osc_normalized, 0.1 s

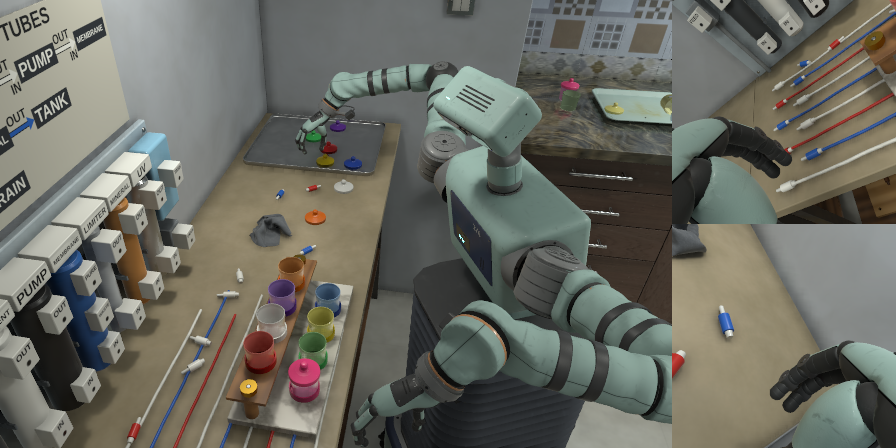R 329 -625 955, 0 1 -100, 100 5 1, 40, tips 13 13 104, 20 65 105, 5 66 105. L 438 399 1063, 0 0 -100, -100 4 0, 64, tips 13 -1 105, 20 -77 105, 5 -78 105. Base. Camera 616 799 1727, -20 -78 -59, -97 24 0

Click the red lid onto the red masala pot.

[-0.068, -0.128, -0.018, -0.001, 0.000, -0.010, 0.00, 0.000, 0.000, 0.000, 0.000, 0.000, 0.000, 0.000, 0.000, 0.000, 0.000, 0.000, 0.000, 0.000, 0.000, 0.000, -0.60, 0.000, 0.000, 0.000, 0.000, 0.000, 0.000, 0.000, 0.000, 0.000, 0.000, 0.000, 0.000]
